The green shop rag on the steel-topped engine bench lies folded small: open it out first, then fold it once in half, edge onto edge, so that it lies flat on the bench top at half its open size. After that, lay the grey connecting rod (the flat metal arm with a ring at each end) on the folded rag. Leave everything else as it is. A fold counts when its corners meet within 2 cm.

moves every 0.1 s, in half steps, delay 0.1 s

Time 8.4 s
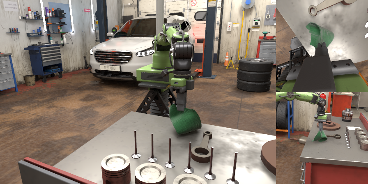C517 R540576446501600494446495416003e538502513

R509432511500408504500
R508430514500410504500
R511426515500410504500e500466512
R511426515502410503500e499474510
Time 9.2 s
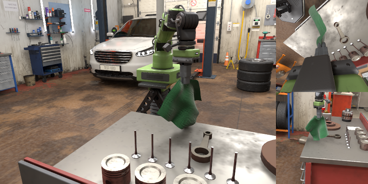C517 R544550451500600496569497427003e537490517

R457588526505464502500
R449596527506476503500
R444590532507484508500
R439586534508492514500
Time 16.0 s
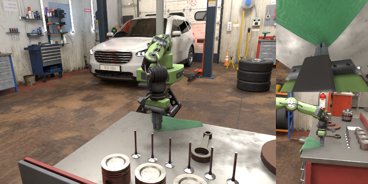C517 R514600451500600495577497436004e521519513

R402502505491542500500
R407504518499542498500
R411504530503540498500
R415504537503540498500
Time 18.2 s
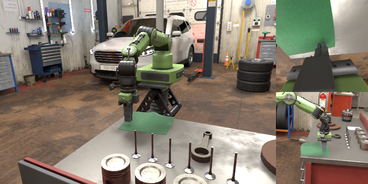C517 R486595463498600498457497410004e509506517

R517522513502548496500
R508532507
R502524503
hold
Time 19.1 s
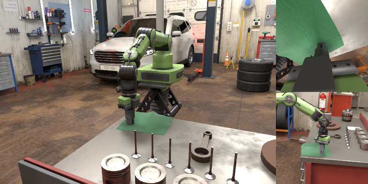C517 R486600466500600500431500428004e507508518

R449502508500510500500
R456502507500508500500
R473502506500506500500
hold
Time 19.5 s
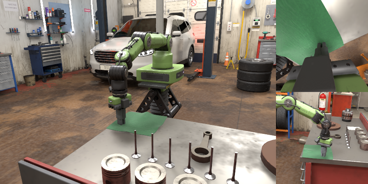C517 R476600467500600500425500434004e501512519

hold
hold
R498476505
R498454508501502497513
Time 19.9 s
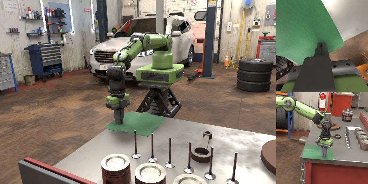C517 R475600467500600500424500435004e500513520

R496454509501518490500
R498472513503538480528
R494484515502550476500
R494488515503552473540
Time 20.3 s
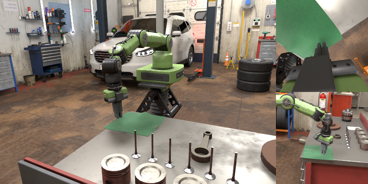C517 R474592469509600500414508450012e497509522

R497490515503552473528
R498490517503552473528
R498490517503552473500
R495490516502552471516
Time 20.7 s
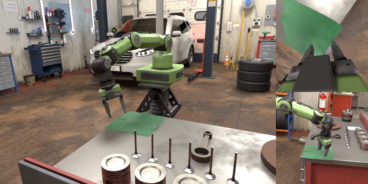C517 R473591472528596496405527486062e488512527

R495492516502552471500
R496492518503554473516
R496492518503552473500
R495490516502548476500
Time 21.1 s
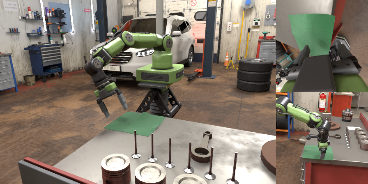C517 R472590475543589484414546523092e479512535

R499492510501530486500
R502494503500512496500
R503498501
hold
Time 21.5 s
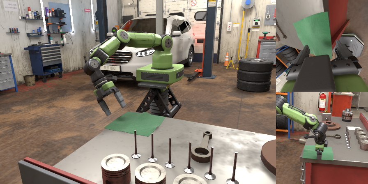C517 R471589477547585476424553539092e474510541

hold
hold
R504498502
R505498502
hold
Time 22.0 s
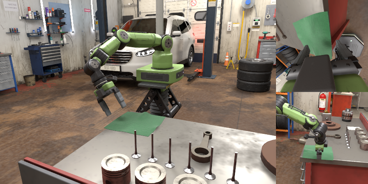C517 R471589477547585476424553538092e474510541

hold
hold
R508524498
R515552494
R521564493
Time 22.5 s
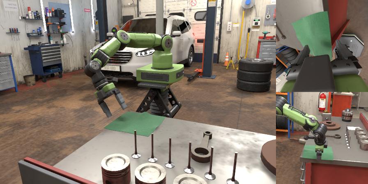C517 R472592476547585476424553538092e474511541

R525554491
R532536487
R533518486500500500484
R517490493
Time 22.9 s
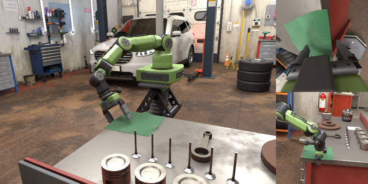C517 R478603474547585476424553538092e476520538

R499470503500500500465
R486464508
R485472511500500500460
R484482509500500500469
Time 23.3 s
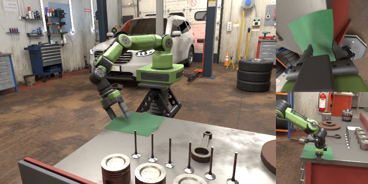C517 R477598474547585476424553539061e476516538

R489492509500500500462
R491498508
R489500509500500500475
R489502509
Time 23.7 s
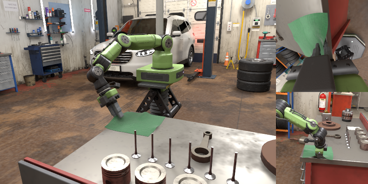C517 R474597475547585476424553539009e475516539

R490504506
hold
R501500502
hold
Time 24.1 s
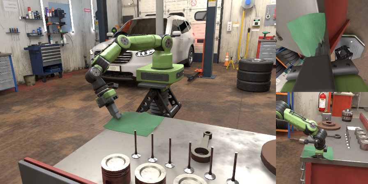C517 R472598476547585476424553539002e474517540

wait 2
R508480498512494525500
R514462497524490551500
R528456489532492565500
R538466486532498565500
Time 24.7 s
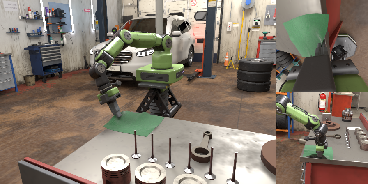C517 R474595476533593485415536539002e480507535

R545476482528500562500
R548486480526500559500e637504429
R551494476523500553500
R553498477522500547500
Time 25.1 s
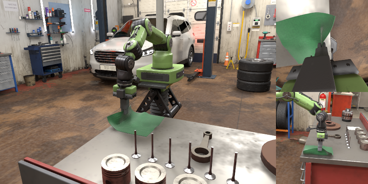C517 R482590472490599505409489541002e506498520

R553494477521500545500
R556490477518500545500
R561490474511500535500
R563496473504500523500
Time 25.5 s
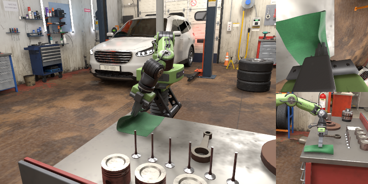C517 R493589467459589519419455537002e534515511

R560510475497500506500
R554526478492498493500
R545534482488498484500
R536536486489500481500
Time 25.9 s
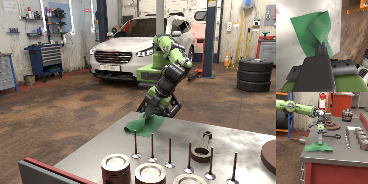C517 R506591461452586518422449537002e542527512

R520522491492500486500
hold
hold
hold
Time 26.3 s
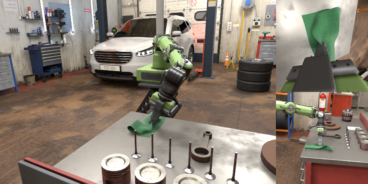C517 R511597459460591513418459539002e542529512

hold
hold
R496496505
hold
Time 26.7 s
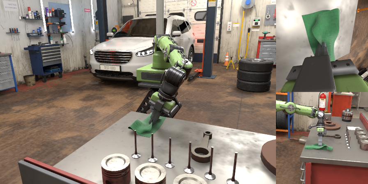C517 R511597459460591513418459539002e542528512

hold
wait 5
R499496503500498496500e495506498
R503492501493494476500e480496497
R505486502489490456500e467492498
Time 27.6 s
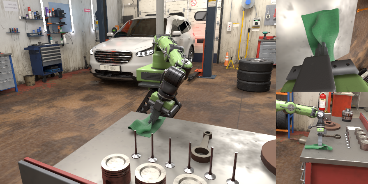C517 R510596459461591513417459539002e541528512

R503478505484486443500e452490497
R504478507482484432500e432486502
R507478508482482423500e405470508
R509476504480480420500e383464516
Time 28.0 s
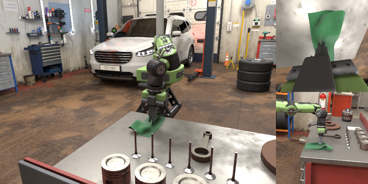C517 R511594459498600501406498533002e532527512

R512476500478480421500e382486523
R512480498476482426500
R512488498482486439500
R511496496494502481500e460496514
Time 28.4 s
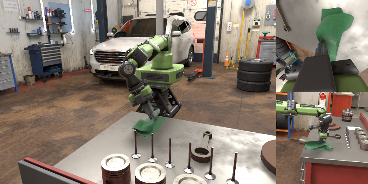C517 R513590459551585490417552517002e509524516

R512502498507516524500e503456494
R514502497515524551500e546448481
R515512498522530563500e587472471
R512516498522532568500
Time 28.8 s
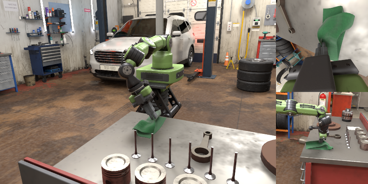C517 R515590457545588487415547525002e508519516

R510516497518526561500
R502514496515520551500
R496512498512518546500
R492510502512514546500
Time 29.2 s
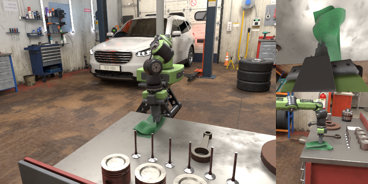C517 R516594456502600495411504546002e527518512

R487512505515510547500
R481510506518508547500
R482504508514506536500
R488498507505502518500
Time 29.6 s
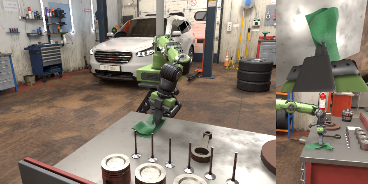C517 R514596456469595507419470551002e541527512

R493496504500500504500
hold
hold
R499498503
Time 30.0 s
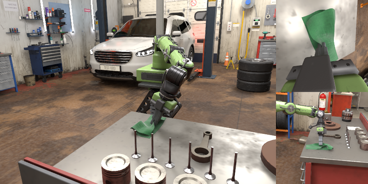C517 R513597457462592510423462551002e542529512

R499494503498498497500
R499482503493494479500e487482498
R498466505489490460500e470476496
R496452509487486445500
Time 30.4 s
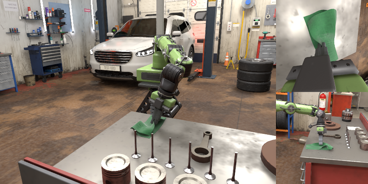C517 R513595456471596505418472550002e541528512

R495448512486482434500e426460503
R492436509487486445500e424442504
R485422506496492477500e450430505
R481412506504496502500e477420508
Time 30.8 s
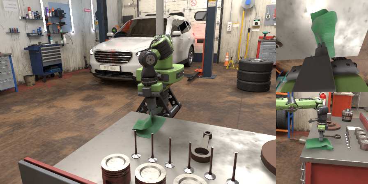C517 R511583458509600496410510542002e528520512

R478414506505500513500
R475420505504500511500
R477434504505500509500
R481454504503500505500
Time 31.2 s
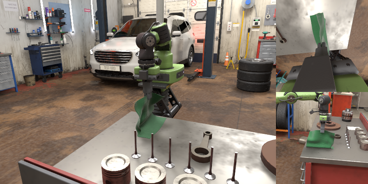C517 R507566458501600499409502541002e525504513

R492476502
hold
hold
hold
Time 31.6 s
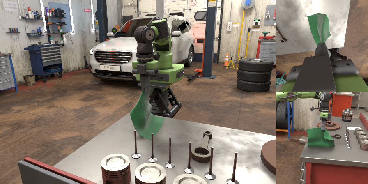C517 R505562458500600500409500541002e525501514

hold
hold
R501498502
hold
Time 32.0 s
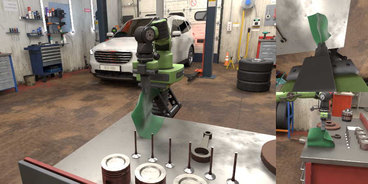C517 R505562458500600500409500541002e525501514

hold
hold
hold
hold
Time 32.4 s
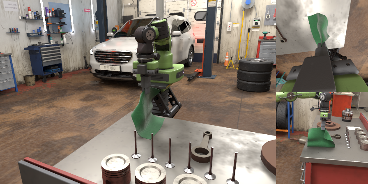C517 R505562458500600500409500541002e525501514

hold
hold
hold
hold
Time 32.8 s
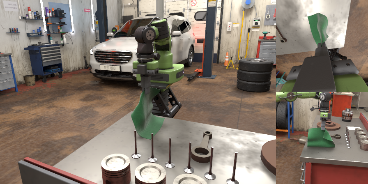C517 R505562458500600500409500541002e525501514

hold
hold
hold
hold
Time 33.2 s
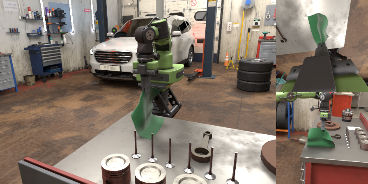C517 R505562458500600500409500541002e525501514

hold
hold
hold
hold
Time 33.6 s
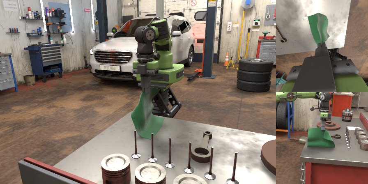C517 R505562458500600500409500541002e525501514

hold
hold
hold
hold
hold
